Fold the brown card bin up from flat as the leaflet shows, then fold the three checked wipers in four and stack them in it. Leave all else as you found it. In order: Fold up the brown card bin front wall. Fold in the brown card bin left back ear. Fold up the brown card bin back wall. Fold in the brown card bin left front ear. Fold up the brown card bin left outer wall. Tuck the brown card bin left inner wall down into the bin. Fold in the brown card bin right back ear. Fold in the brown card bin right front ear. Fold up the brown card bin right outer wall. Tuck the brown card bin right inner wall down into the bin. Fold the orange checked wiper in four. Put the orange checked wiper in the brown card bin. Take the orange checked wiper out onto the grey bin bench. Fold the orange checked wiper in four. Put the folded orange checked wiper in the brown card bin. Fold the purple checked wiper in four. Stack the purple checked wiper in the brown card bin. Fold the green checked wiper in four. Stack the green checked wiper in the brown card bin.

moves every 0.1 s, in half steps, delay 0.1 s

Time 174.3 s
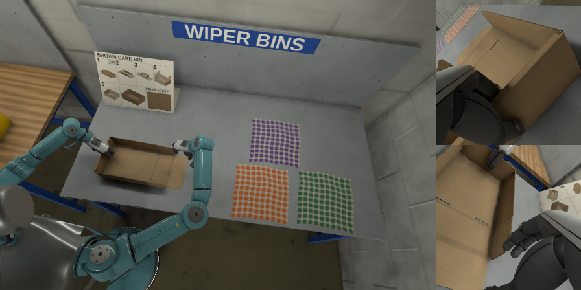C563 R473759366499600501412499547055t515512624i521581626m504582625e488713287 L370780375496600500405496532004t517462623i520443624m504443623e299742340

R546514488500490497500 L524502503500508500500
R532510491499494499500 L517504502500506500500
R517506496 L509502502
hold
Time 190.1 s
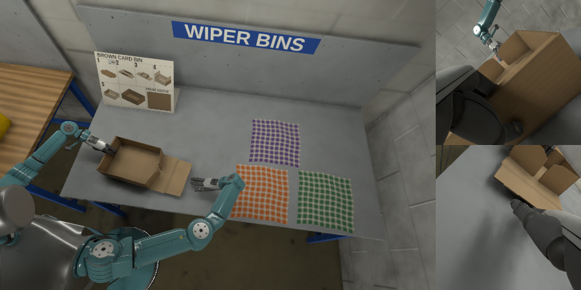C563 R503791330496600492409500542030t555604575i527644597m504653602e492721272 L374780376537592488412539528005t515462623i521442625m504441624e297750333

hold
L500502500500500497500t501494498
hold
hold
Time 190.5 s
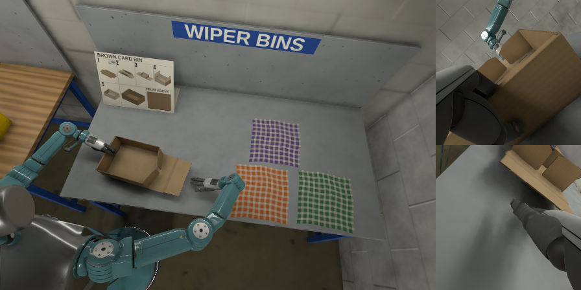C563 R503791330496600492409500542030t555604575i527644597m504653602e492721272 L374780376541590487414543527005t515462623i521442625m504441624e297751333

hold
hold
R493500502
R485498505
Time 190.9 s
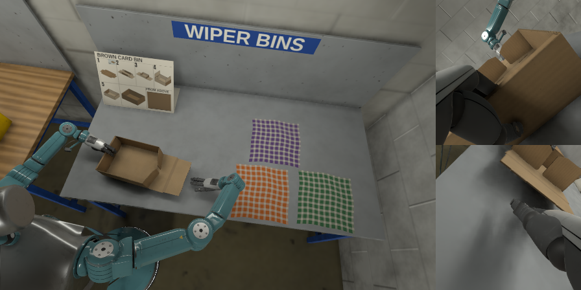C563 R503791330496600492409500542030t555604575i527644597m504653602e492721271 L374781376541590487414543527005t515462622i521442625m504441624e297751333

R478498507 Lt502495499m500504498
R472498510
R469498510
R469498510
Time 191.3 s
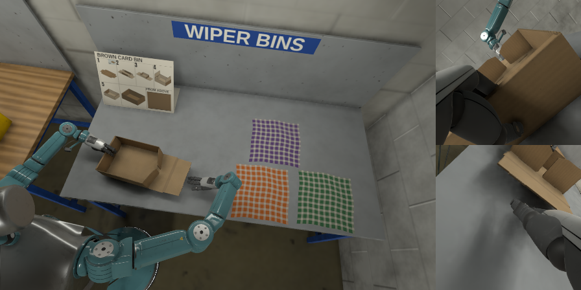C563 R497790332496600492409500542030t555604575i527644597m504653602e493721269 L374780376541590487414543527005t516462623i521442625m504441624e297751333

R476500508
R483500507501500499500
R489500503
hold
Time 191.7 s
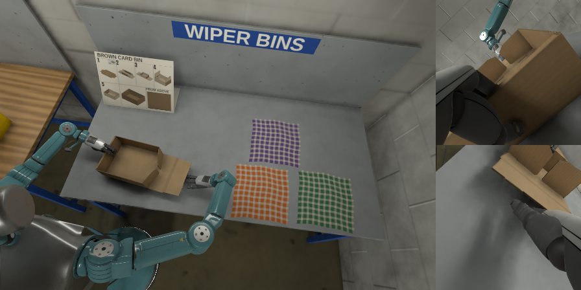C563 R493790334497600492409500542030t555604575i527644597m504653602e493721268 L374780376541590487414543527005t516462623i521442625m504441624e297751333

hold
hold
L501500499502500504500
L501500499502500510500
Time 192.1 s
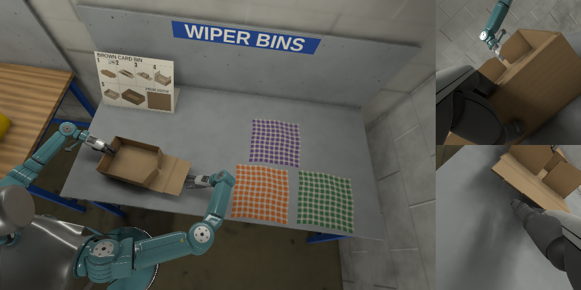C563 R492790334497600492409500542030t555604575i527644597m504653602e493721268 L374780376540591487413542527005t516462623i521442625m504441624e297751333

L504500498504500514500
L504500498505500518500
L504500498507498522500
L506500500507498522500
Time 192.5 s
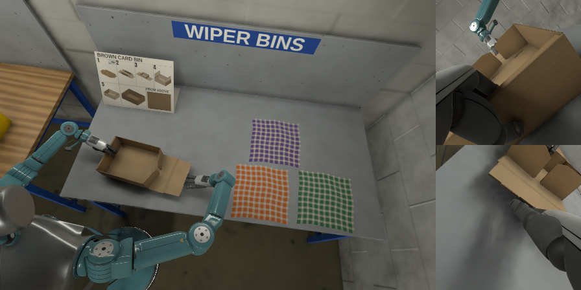C563 R492790333497600492409500542030t555604575i527644597m504653602e493721268 L374780376527596491408528528005t516463623i521443625m504442624e297749335

L506500500507500519500
L506500500507500519500t503494499
L504500498505498518500
L503502500503498511500
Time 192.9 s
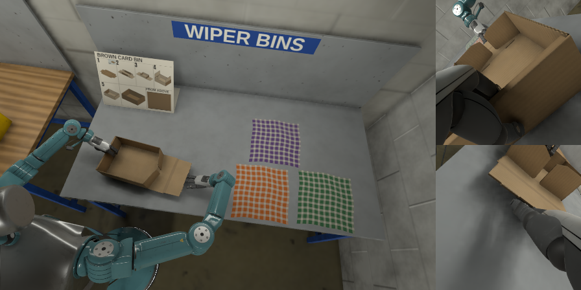C563 R492790333497600492409500542030t555604575i527644597m504653602e493721268 L375780376513599496405513528005t516464624i521443624m504442624e299746337

L503502500502500507500t502492497m501503499
hold
L500502500
hold
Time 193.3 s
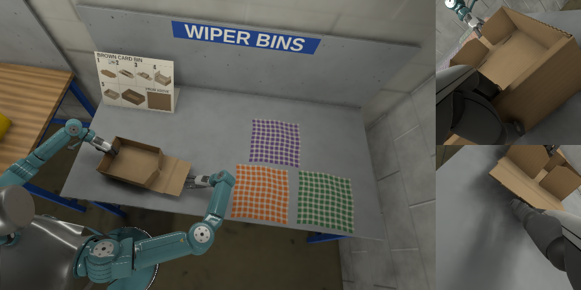C563 R492790334497600492409500542030t555604575i527644597m504653602e493721268 L375780376510599497405510528005t517464623i521444624m505443624e299745338

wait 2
Lt502494498i500505498m500502499
Lt501498500i500502500m500501500
L500500500t500501500i500499500m500499500
L500498500t500501500i500498500m500498500
L500498500501500501500t500499500i500500499m500500499
L500496500t500500499i500500499m500499500
L501492499501498501500t500502500i500498500m500498500
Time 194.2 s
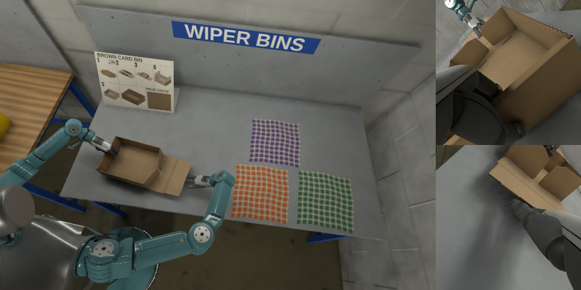C563 R492790334497600492409500542030t555604575i527644597m504653602e493721268 L375780376509600497405509528009t516465624i521442624m505441623e299745338

L503482497503498500500t500510500i500489501m500491501
L506474497503498500500t499506500i500494501m500496501
L507466495504496501500t499510500i500491500m500492501
L508460494504496501500t499503501i500498501m499497501
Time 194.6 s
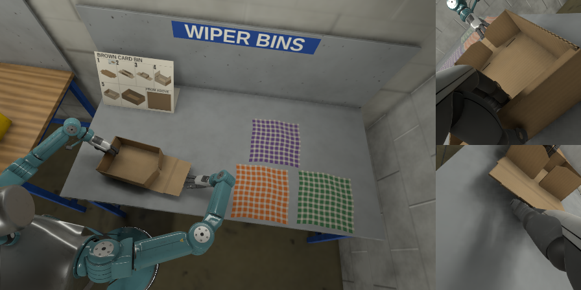C563 R492790334497600492409500542030t555604575i527644597m504653602e493721268 L376775375508600500404508526023t516473624i521434625m505435625e298744338

L512454492506494500500t500507501i500492501m499491501
L517452491507492501500t500502500i500497500m499496500
L522452488509492502500t500507500i500492500m500492500
Ri500499501 L528458484511492502500t500501500i500499500m500499500
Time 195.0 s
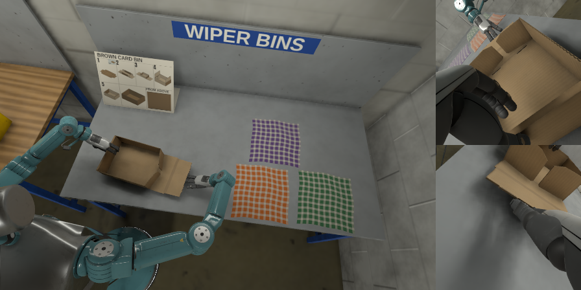C563 R492790334497600492409500542030t555604575i527644597m504653602e493721268 L379765373507600506403506522037t515480624i521428625m504428625e299742340

L543482479514490502500t500507500i500494500m500494500
Ri500500499 L553510475516490501500t500502500i500498500m500498500
Ri500500499 L551530476516490501500t500507500i500493500m500492500
L540542480514490499500t500508500i500491500m500491500
